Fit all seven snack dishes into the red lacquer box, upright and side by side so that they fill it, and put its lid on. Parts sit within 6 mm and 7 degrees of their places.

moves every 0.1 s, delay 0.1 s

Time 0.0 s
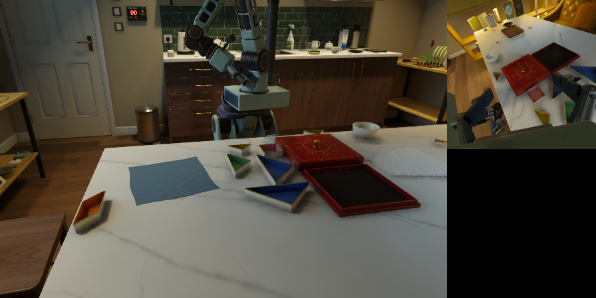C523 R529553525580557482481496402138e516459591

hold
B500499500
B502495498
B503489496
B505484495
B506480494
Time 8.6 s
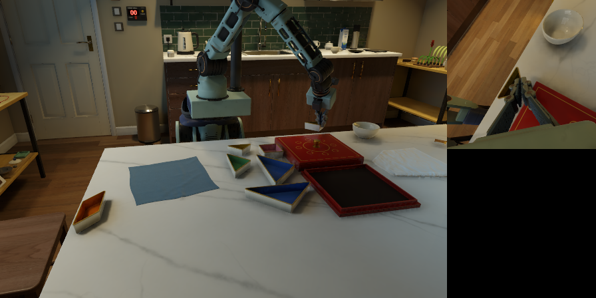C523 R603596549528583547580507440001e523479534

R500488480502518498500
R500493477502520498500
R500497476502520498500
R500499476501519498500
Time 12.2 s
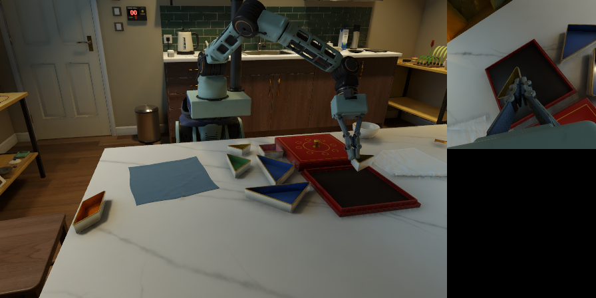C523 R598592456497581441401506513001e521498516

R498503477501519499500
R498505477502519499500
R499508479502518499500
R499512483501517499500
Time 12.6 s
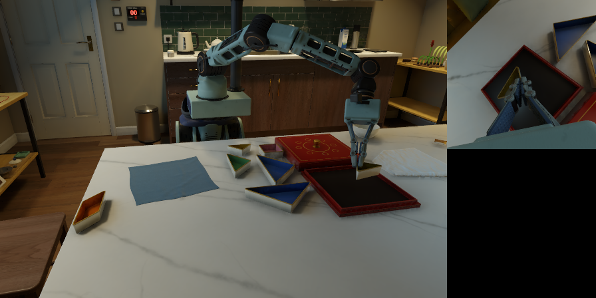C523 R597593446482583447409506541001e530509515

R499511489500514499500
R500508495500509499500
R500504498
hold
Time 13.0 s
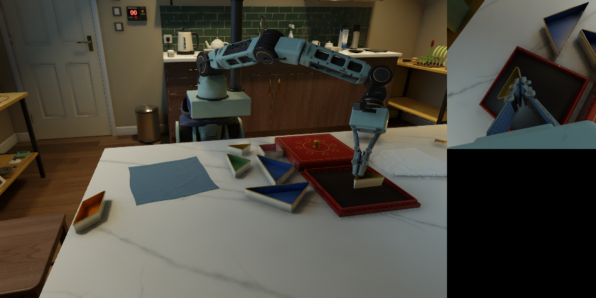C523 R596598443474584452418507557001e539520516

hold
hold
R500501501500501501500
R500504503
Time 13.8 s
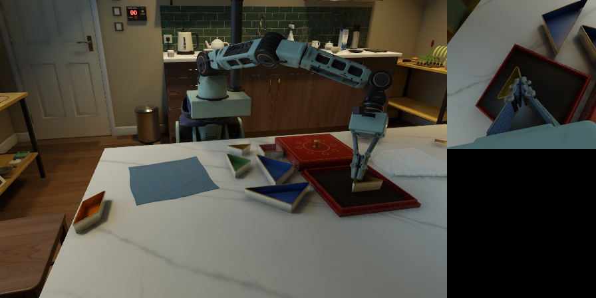C523 R596601443473583452418506557001e540522517

R500509500
R500505500
R500502500
hold
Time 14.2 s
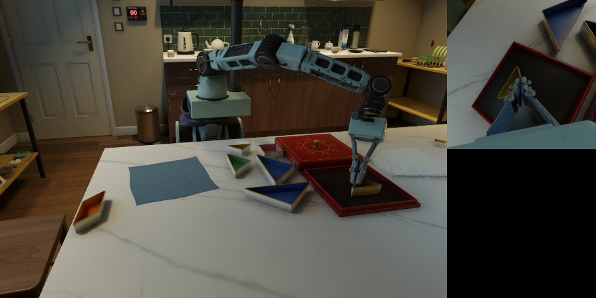C523 R596604443473583452418506557001e540524516

hold
R500500500
R500500500500500500511
hold
hold
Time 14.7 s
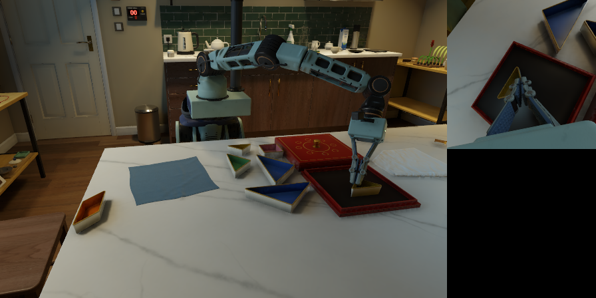C523 R596605443473583452418506557006e540524516

hold
hold
hold
R503493504
R505485509
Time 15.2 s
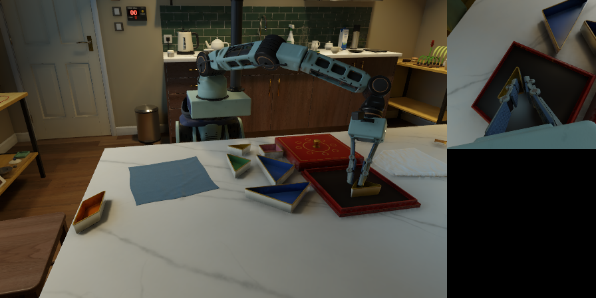C523 R596605443473583452418506557017e540524516

R505475518501500500500
R499471524502500500500
R484477531504500499500e474465494
R469487536505501499500
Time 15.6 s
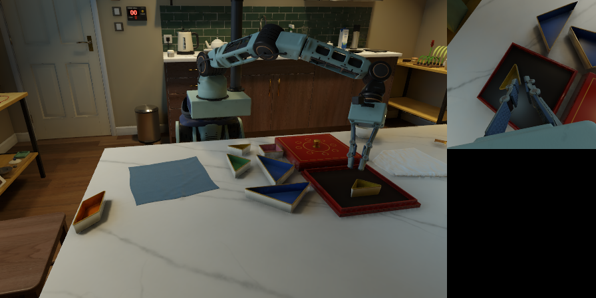C523 R597594452474584453418506557017e539516518

R458494536506501499500
R456498536506501499500
R456501536506501499500
R456501536507500500500
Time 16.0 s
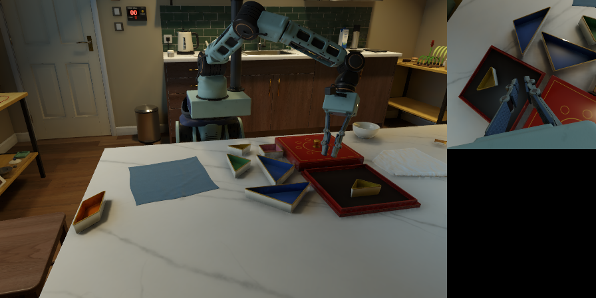C523 R580592467475588459418504558017e521500515

R456500535507500500500e462476503
R457500535506501499500e462477506
R456500536506501499500e463477509
R457500535507501500500
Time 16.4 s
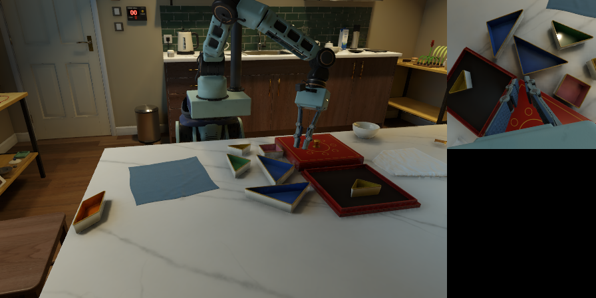C523 R562592483477591466418501558017e504487517

R456500535507500500500
R457500535506500499500
R456500535506500499500e465480520
R458501534506500499500e467484520
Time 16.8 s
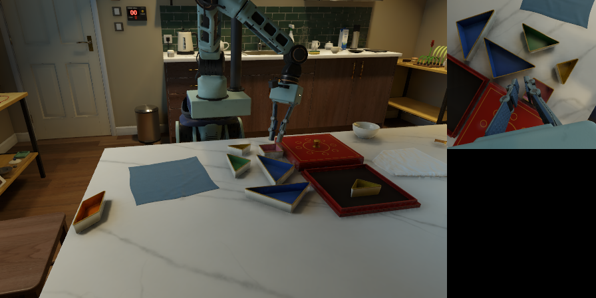C523 R543592498478594473418498557017e489477525

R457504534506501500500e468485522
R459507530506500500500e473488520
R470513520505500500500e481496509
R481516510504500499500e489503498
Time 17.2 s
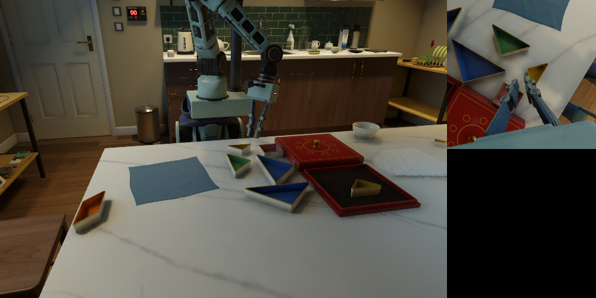C523 R525594512479596480418494557017e476470535

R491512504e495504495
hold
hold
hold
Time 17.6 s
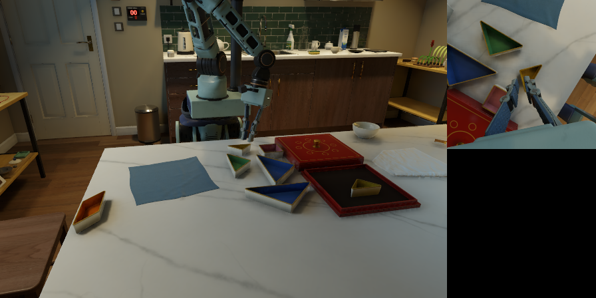C523 R522598514480596483418493556017e473470534

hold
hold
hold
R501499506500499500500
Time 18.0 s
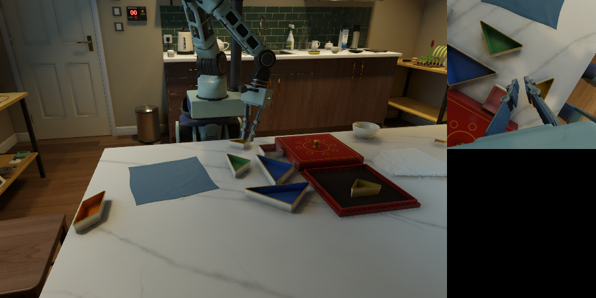C523 R522598514480596483418493556017e473471534

R502498514500497500500
R503498525500495500500
R504498532500494500500e507492511
R503501529500495500500e508495506
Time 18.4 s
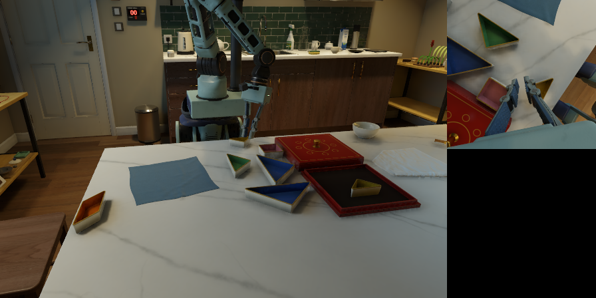C523 R523598522481596481415493552017e474468537

R501504520500496500500e507498501
R500504509e504501499
R500502503e501501499
R500500501501500500500e500501499
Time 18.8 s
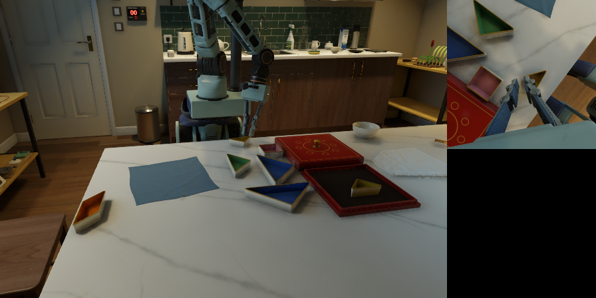C523 R523599529482596480412493548017e477467538

R500500500e499501499
hold
hold
R500500500500502500500
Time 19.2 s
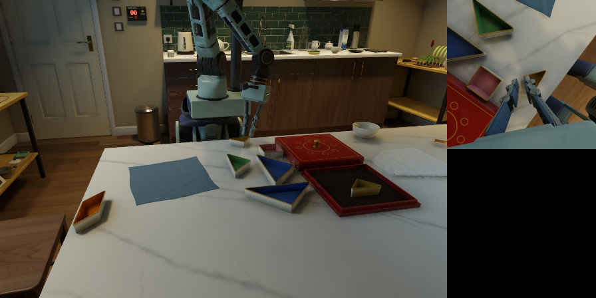C523 R523599529482596481412493548017e477467538

R501500500500503500500
R501500501500503500500
R500500501500504500500
R499500501500504500500
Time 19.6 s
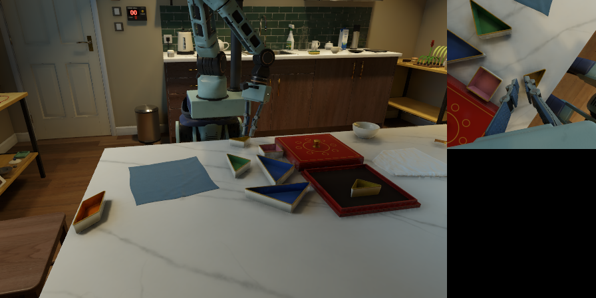C523 R524599529481596481414493551017e478467538

R500500500500504500500
R500500500500504500500
R500500501500505500500
R500499502500508500500
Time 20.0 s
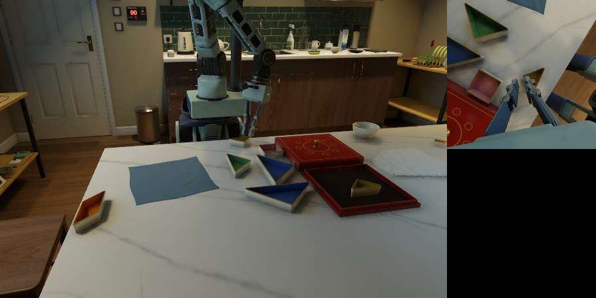C523 R524599529480596483418493557017e478467538

R501499502500513500500
R500499503500516500500
R500500504500516501500
R500499504500513501500e503502497
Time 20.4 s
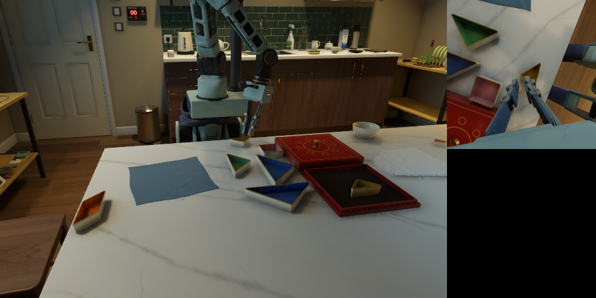C523 R524598531477596487431493572017e480467538

R501499503500510500500
R500500504
R500500504500500500500
R500500504500495500500
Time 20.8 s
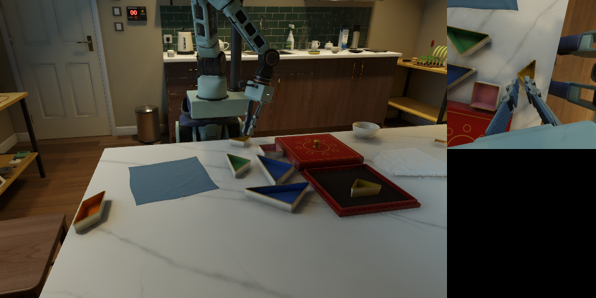C523 R524598532475596489440493579017e481467538

R501500503500491500500
R501500503500486500500
R501500503500483500500
R500500502500484500500e495500500
